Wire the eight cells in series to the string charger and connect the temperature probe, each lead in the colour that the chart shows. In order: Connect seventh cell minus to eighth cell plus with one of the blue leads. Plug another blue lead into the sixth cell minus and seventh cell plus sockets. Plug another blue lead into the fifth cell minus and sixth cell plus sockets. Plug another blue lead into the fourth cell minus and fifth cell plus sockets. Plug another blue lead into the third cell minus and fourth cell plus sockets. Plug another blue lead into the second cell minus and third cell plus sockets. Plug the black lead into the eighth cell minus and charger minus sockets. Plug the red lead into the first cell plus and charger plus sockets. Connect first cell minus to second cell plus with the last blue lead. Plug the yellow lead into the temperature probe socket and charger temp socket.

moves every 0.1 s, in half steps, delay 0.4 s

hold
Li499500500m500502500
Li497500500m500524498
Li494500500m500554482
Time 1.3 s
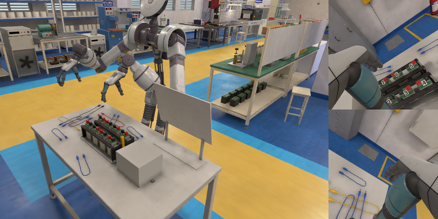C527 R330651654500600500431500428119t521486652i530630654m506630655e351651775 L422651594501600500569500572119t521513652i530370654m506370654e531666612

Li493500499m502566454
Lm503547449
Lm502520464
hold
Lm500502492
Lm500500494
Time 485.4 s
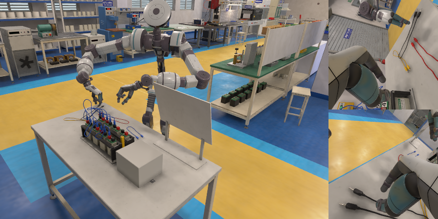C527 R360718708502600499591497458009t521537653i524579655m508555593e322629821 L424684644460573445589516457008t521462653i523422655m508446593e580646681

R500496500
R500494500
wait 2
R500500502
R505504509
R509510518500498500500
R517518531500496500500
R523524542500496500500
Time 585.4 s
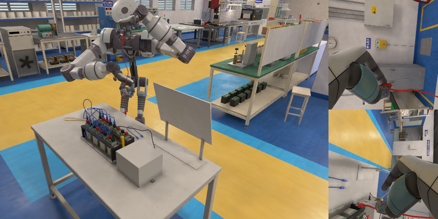C527 R440663630504562422600500505016t521532654i523584655m509554593e308650707 L439562620513562423595514527000t522456653i524429655m509444579e545598685

hold
hold
hold
hold
hold
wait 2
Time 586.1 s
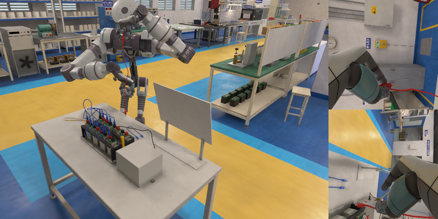C527 R440663630504562422600500505016t521532654i523584655m509554593e308650707 L438562620513562423595514527000t522456653i524429655m509444579e545598685

hold
hold
hold
hold
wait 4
R500502498
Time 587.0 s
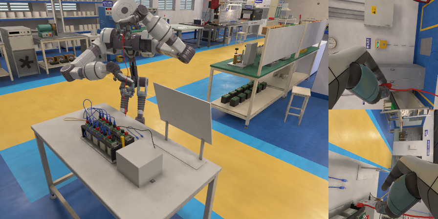C527 R440663630504562422600500505016t521532654i523584655m509554593e308650707 L438562620513562423595514527000t522456653i524429655m509444579e545598685

R501510496496504497500
R503520492495512495500
R506538487489520492500
R509548481484528489500
R510558477480532489500
R512556476478532488500
R510558475478532488500
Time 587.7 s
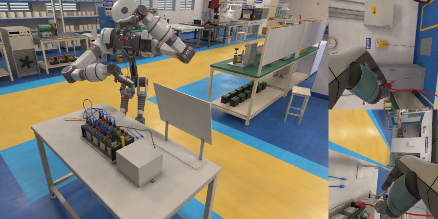C527 R440666629502561421600498501016t521532654i523584655m509554593e309653708 L438562620513562423595514527000t522456653i524429655m509444579e545598685

R508554475480530489500
R502542474485524491500e554562543
R495524469489514494500
R490512464
R488508464498502500500 L498502500
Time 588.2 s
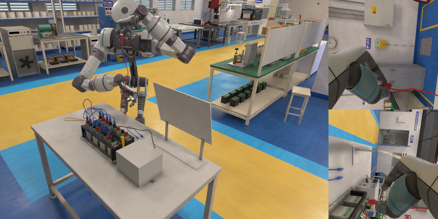C527 R442680622484548414595485474016t521532654i523584655m509554593e323679720 L438562620513562423595514527000t522456653i524429655m509444579e545597685

R489500470
R493500481
hold
R498500498
hold
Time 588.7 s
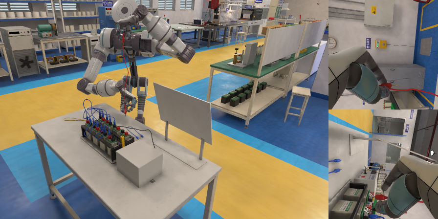C527 R440685614478544413592480467016t522532654i523584655m509554593e331686725 L438562620513562423595514527000t522456653i524429655m509444579e545597685

hold
hold
hold
hold
R501500504t500503500i500499500
R501500506t500507499i501495499m500500499
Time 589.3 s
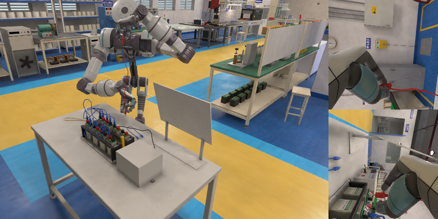C527 R439685611478544413592480467016t522532654i523584655m509554593e330686724 L438562620513562423595514527000t522456653i524429655m509444579e545597685

Rt500503500i500498500m499500500
Rt500504500i501496500
Rt500504500i500497500m500500501
R500502500i501496500
Rt500504500i500496500
Rt499504500i500496500
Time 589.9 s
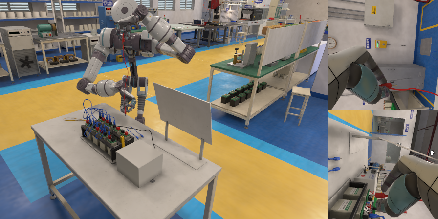C527 R439685612478544413592479467010t522537653i523581655m508554592e330686724 L438562620513562423595514527000t522456653i524429655m509444579e545597685

Rt499504500i500496500
Rt500504500i501496500
Rt500504500i500496500
Rt500503499i500498499
Rt501507497i501493497m500500497
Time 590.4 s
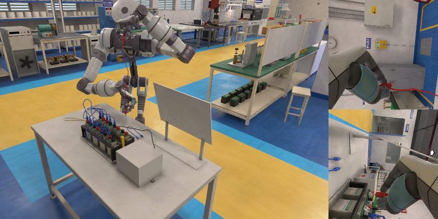C527 R439685612478544413592480467002t522542653i524576655m509554593e330686725 L438562620513562423595514527000t522456653i524429655m509444579e545597685

Rt502512496i502489496m500499496
Ri502489496
Rm500500496
Rm500500496
Rm500500496
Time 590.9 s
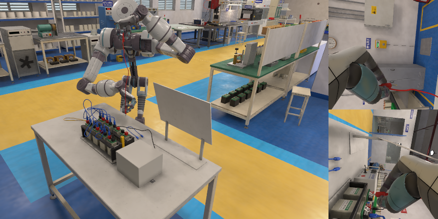C527 R439685612478544413592480467000t521545653i524573654m509554591e330686725 L438562620513562423595514527000t522456653i524429655m509444579e545597685

Rm500500496
hold
Rm500500496
R500498500 L500500500500498500500
R500490498m500501497 L503504494499496504500
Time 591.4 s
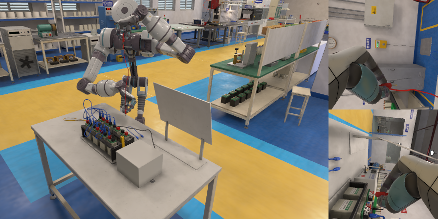C527 R439685612478544413592480467000t521545653i524573654m509554585e330686725 L438562620513562423595514527000t522456653i524429655m509444579e545597685

R501478494502500500500 L506508489500494510500
R502460488506498501500 L512518478499488518500
R505442485508496501500m500501499 L515526468498484524500
R503430480508494499500e488446447 L517532460497480528500
R505426481510494500500e489440445 L517534458499480530500
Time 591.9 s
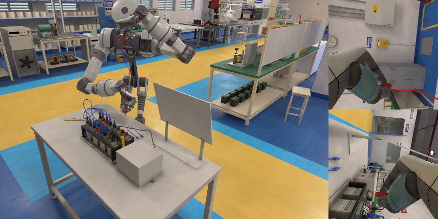C527 R439685612478544413592480467000t521545653i524573654m509554580e330686724 L439562620513562423595515528000t522456653i524429655m509444579e545598685

R503424480510496500500e493438446 L517534458497480532500
R503424480510496500500e498438449 L519532459497478532500
R504430476510494500500 L519534461497478530500
R505436470510494500500 L519532461497478530500
R509456457510494500500 L517534458497478532500
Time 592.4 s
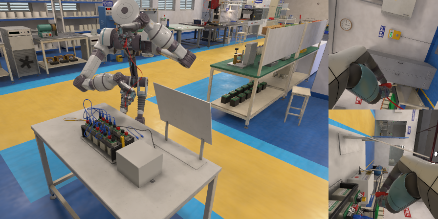C527 R440668608481550415593482469000t521545653i524573654m509556579e329675713 L443570610510565424583537543000t522456653i524429655m509444579e548607688

R511472443510494500500 L517534456497478532500e495548507
R515486434510494500500 L519536457497478530500
R514494427510496502500 L519534459497478530500
R516500428510496500500 L519532461497478532500
R516502430510494500500 L517534458497478532500
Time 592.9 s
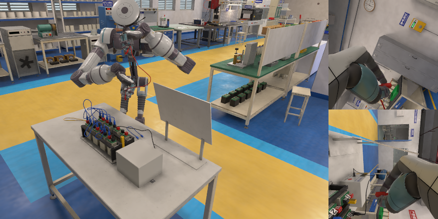C527 R442654601484556419595485471000t521545653i524573654m509556579e329660701 L447577601506566425562557555000t522456653i524429655m509444579e548620691

R515514436510494500500 L519534459497476530500
R509530443508494499500 L517534458497476530500
R508548455508494499500 L517534458497478530500e468548499
R506560463508494499500 L517534458499478530500e466546498
R508562465508494499500 L519532459499476530500e462546498
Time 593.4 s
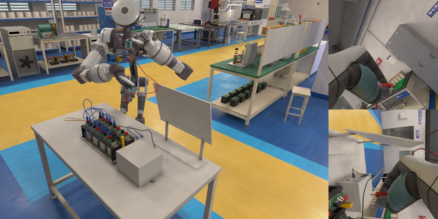C527 R447653581488564424596489475000t521545653i524573654m509556579e338648692 L452587589502566425528572564000t522456653i524429655m509444579e544633692

R504562466508496501500 L519534459497476532500e458548497
R502552466508496501500 L517536458497478532500e454548496
R500546465508496499500 L517536458497478530500e452546494
R496540465506496499500 L517532458499476530500e448540493
R495540469506496499500 L517534458499476530500
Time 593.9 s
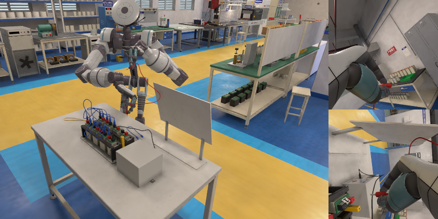C527 R449665571491569429597490478000t521545653i524573654m509556579e345645689 L457595579499565424497576565000t522456653i524429655m509444579e536646692

R495532471 L517532458497476530500
R498528477504498501500 L517536460497478530500
R499524484 L517534460499478530500
R498516488 L516530464499480528500
R499512494 L510522473499484520500
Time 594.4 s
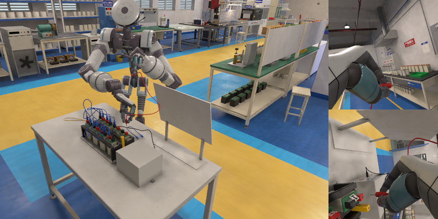C527 R448677562493574433598492481000t521545653i524573654m509556579e353643686 L462604568495563423463571560000t522456653i524429655m509444579e524657690

R501508496 L507514483498490512500
L503504492e493500495
Le500498498
L500502500500498500500
Rt503512496i501490497 L500498500
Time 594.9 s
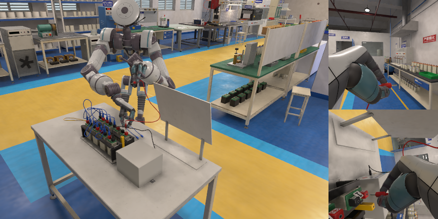C527 R448683558493575434598493482000t521545653i524573654m509556579e358643686 L466613558493561421436558550000t522456653i524429655m509444579e511664689

hold
hold
hold
hold
hold
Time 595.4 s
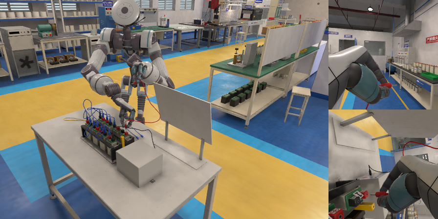C527 R448684557493575434598493482000t521546653i524573654m509556579e358643686 L466613558494560420434558549000t522456653i524429655m509444579e510664689

hold
hold
R500504502
R500506502502500500500
R498508502
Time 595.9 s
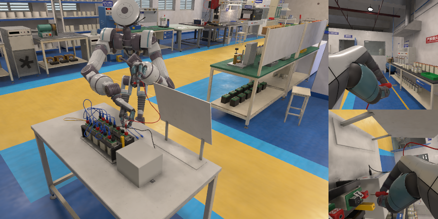C527 R448684557493575434598493482000t522546653i524573654m509556579e358643686 L466613558494560421434558549000t522456653i524429655m509444579e510664689

R498506500
R500508498
R503508496
R503506496
R501506496 Lt503489497
R501506496
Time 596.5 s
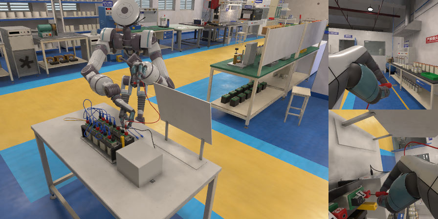C527 R448685558493576435598493482000t522546653i524573654m509556579e358643686 L466613558494560421434558549000t522456653i524429655m509444579e510664689

R500506500
R502506502
R500508502t502510497
R500506500
hold
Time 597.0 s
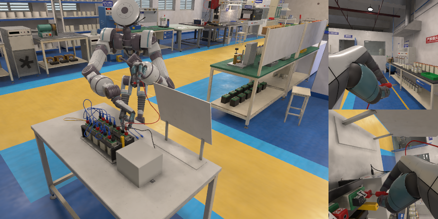C527 R448687557493576435598493482000t522546653i524573654m509556579e360643686 L466613558494560421434558549000t523456653i524429655m509444579e510664689

hold
R498506502t503518494i503482494m500500501
R497510504498500500500t504526489i505474489
R495514505t505527489i505473489
R491520503498500500500i504472488m500500499
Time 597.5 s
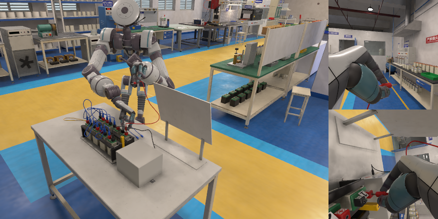C527 R448687557493576435598493482000t521546653i524573654m509556579e360644686 L466613558494560421434558549000t523456653i524429655m509444579e510664689

R490522500i501471487
R490522500i505472488
R492524499
R492524499
R492524499
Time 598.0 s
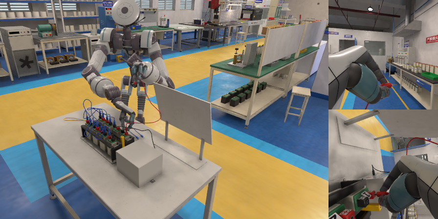C527 R448689558494575434598492482000t519548652i524573654m509556580e359646687 L466613558494560421434558549000t523456653i524429655m509444579e510664689

hold
Rt509525490
R490516498
hold
hold
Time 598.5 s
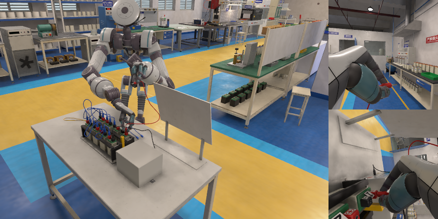C527 R448691558495574433598491482000t518548652i524574654m509556579e358647688 L466613558494560421434558549000t523456653i524429655m509444579e510664689

hold
R496506499
R500498500t507519493i504478492
R502498500t502507498i501493498
R500498500t499500500i500501500
R498498500500500502500
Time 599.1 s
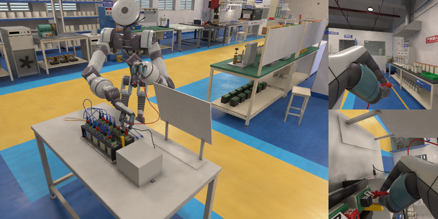C527 R448691558495574433598491482000t519548652i524574654m509556579e358647688 L466613558494560420434558549000t523456653i524429655m509444579e510664689

Rt500500499i500501500
R500500500t500499499
Rt500497499i500502499
Rt500497500i499503499
hold
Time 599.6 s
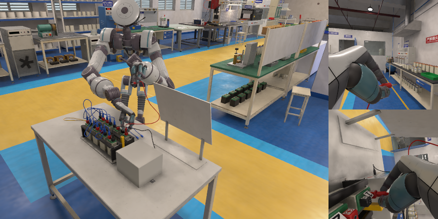C527 R448690558494575434598492482000t519546652i524576655m509556579e359647687 L466613558494560421435558549000t523456653i524429655m509444579e510664689

Rt501496501m500500502
R500500502t502496501i500499501m500500508
R501498506t502496501m500499506
R502496512m500499509 Lt501488496i502513495
R502490525t501498501
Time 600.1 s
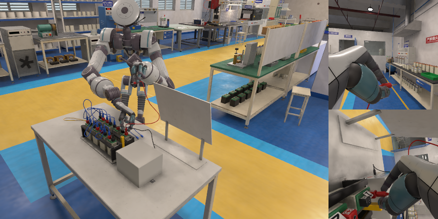C527 R448690558493574434598493482003t519543652i523579654m509556579e359647687 L466613558494560420434558549000t523456653i524429655m509444579e510664689

R502482537m500500506e464506506
R504464549
R501446557
R492430561
R477422563
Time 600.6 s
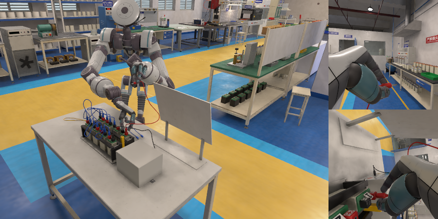C527 R448689561493574434598493482007t521539653i523578655m509554589e356648688 L466613558494560421434558549000t522456653i524429655m509444579e510664689

R461420563m500500501
R449422561
R444422560
R444422560
R445424560e428470517
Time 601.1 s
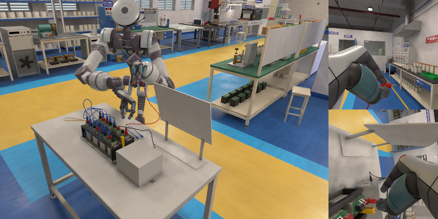C527 R447675575493574433598492482008t521538653i523578655m509554592e342648691 L466613558494560420434558549000t522456653i524429654m509444579e510664689

R445424560 L500502500
R444420560 L499514504
R443422562 L499532508
R445422560 L498562514e514532529
R445422560 L497586520e517544541
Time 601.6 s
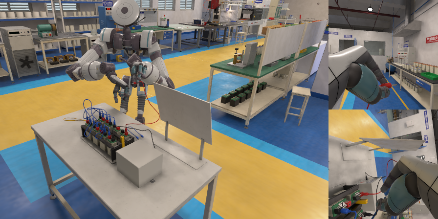C527 R433655591494574433598492482008t521538654i523578655m509554593e323644695 L466613558494560421435558549000t522456653i524429654m509444579e510664689

R448424556 L498606526e516554551
R453430553 L495610528e513554557
R463448540 L493612527e511552557
R476466524 L494612525e509548556
R488488510 L496616526e509548556
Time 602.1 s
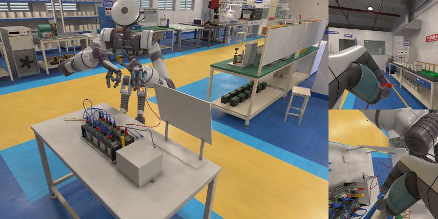C527 R420636606494574433598492482008t521538654i523578655m509554593e306636701 L466622560494560421435558549000t522456653i524429654m509444579e512670694

R498494502 L498612522e507542556
L504612515e506536552
L512608502e503530543
L520610487e503524533
L526608476e500518522
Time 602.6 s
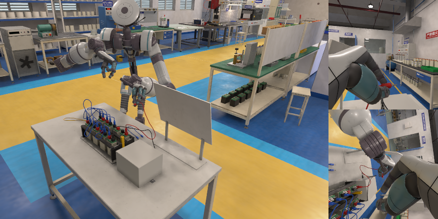C527 R410623616494574433598492482008t521538654i523578655m509554593e298630704 L464651568494560420435558549000t522456653i524429654m509444579e515684709

L530606468e497512516
L532602469e492508511
L532590469e491506505
L532576467e488502496
L530560464500500502500e490498488
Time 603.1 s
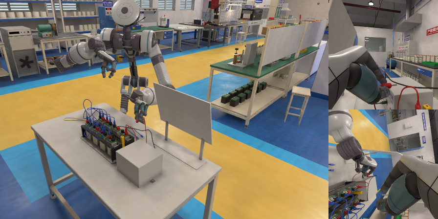C527 R410623617494575434598492482008t521538654i523578655m509554593e298630704 L467680568494560420435558549000t522456653i524429654m509444579e515691719

L531544462
L529540462
L529538462
L526536464
L526534468
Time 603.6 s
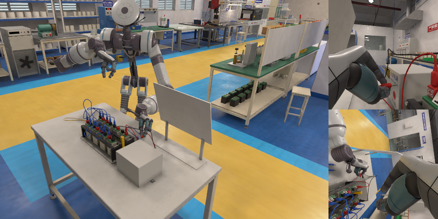C527 R410623616493575434598492482008t521538654i523578655m509554593e298630704 L475704560493560421435558549000t522456653i524429654m509444579e513692719

L521528471
L518526479
L511516486
L505510493
L501504496
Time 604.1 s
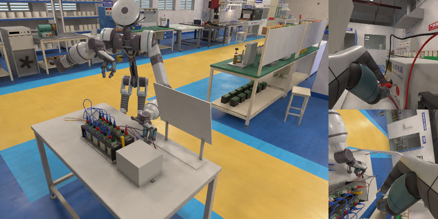C527 R410623616493575434598492482008t521538654i523578655m509554593e298630704 L483715549493560421435557549000t522456653i524429654m509444579e509690713

Le503496496
hold
hold
hold
L498504500
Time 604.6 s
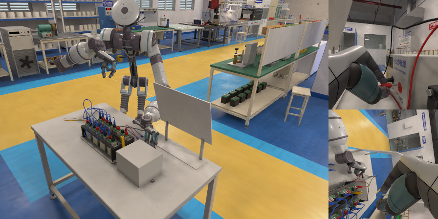C527 R410623616493575434598492482008t521538654i523578655m509554593e298630704 L486719546493560421435557549000t522456653i524429654m509444579e507689711

L496508499500502498500
L496510499
L496508499500502500500
L497506495500502500500
L499502494
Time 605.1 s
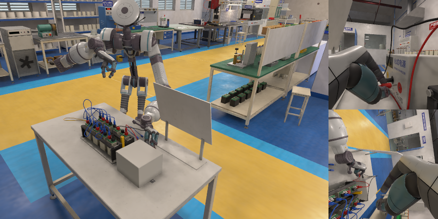C527 R410623616493575434598492482008t521538654i523578655m509554593e298630704 L486719546493560421434557549000t522456653i524429654m509444579e507688710

L499500492
L499502492
L499502494
L497500495
L494498497
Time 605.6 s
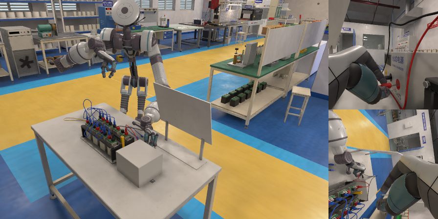C527 R410623616493575434598492482008t521538654i523578655m509554593e298630704 L485721545492561421436558551000t522456653i524429654m509444579e506688710

L494498497
hold
hold
hold
L497502495500502500500t503480494i504519493m500500501
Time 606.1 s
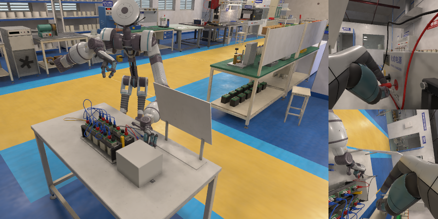C527 R410623616493575434598492482008t521538654i523578655m509554593e298630704 L484721544492560421436558551000t522456653i524429654m509444579e505687708

L493502493500504500500t504472489i505527488
L489502490i505528487
L484504489t504473489i504529487m500500499
L480504487500502500500
L480504489
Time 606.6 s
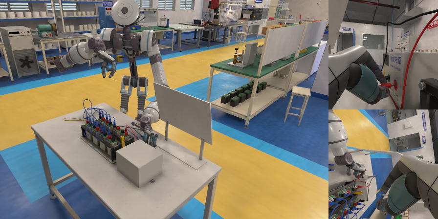C527 R410623616494575434598492482008t521538654i523578655m509554593e298630704 L484721543492561421436558551000t522456653i525429655m509444579e504687708

L480504489
L480504487
hold
L483506491t504473489
hold
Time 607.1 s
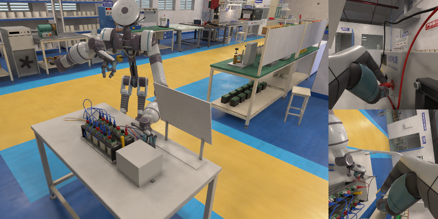C527 R410623617494575434598492482008t521538654i523578655m509554593e298630704 L482722542491560421437558551000t521454652i524429655m509444579e502686706

hold
L494504497
L502502502t504480492i504523491
L502502502t501493498i501508498
Lt499500500i500499500
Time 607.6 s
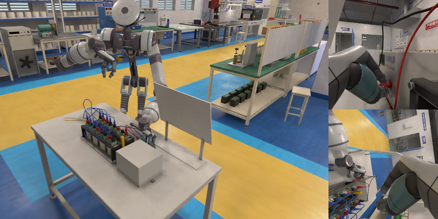C527 R410623617493575434598492482008t521538654i523578655m509554593e298630704 L481721541491560421436558551000t520453652i524428655m509444579e501686705

Lt499500500
Lt500501500
Li500501499
L500500498t500503499i500499499
Lt500506500i499496499m500501503
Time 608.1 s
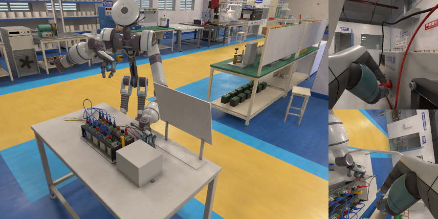C527 R410623616493575434598492482008t521538654i523578655m509554593e298630704 L481721541490560421437558552000t520454652i524426655m509444579e502686706

Lt501506501i499496500m500500505
Lm500503507
Li500500501m500501508
L499496504t501501500i500501500m500499505
L496492510m500499505
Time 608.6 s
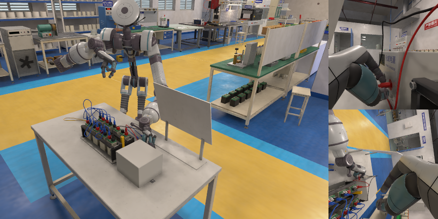C527 R410623616493575434598492482008t521538654i523578655m509554593e298630704 L481722541490560421437558552005t520459652i524423654m509445580e502686706

L495484517
L492476525m499500503e525506518
L490468539m499500502
L485460554m500500502
L480454570
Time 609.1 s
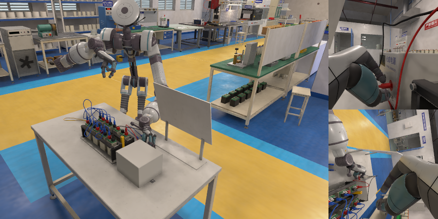C527 R410623616494575434598492482008t521538654i523578655m509554593e298630704 L481721542490561421437558552008t521462653i523422655m509446589e503687707

L477448575
L472440572500502500500e541510543
L465434565e534504530
L462426557e523502520
L457424552e512502512
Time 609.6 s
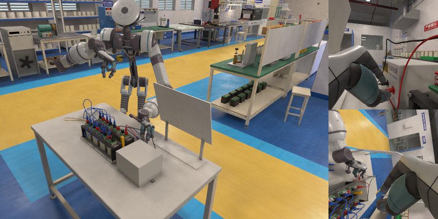C527 R410623616494575434598492482008t521538654i523578655m509554593e298630704 L477710556491560421437558552008t521462653i523422655m509446593e511691716

L457422550e507500505
L457420550e504500503
L467420551e506500503
L477418553e510496502
L490420551e516492503
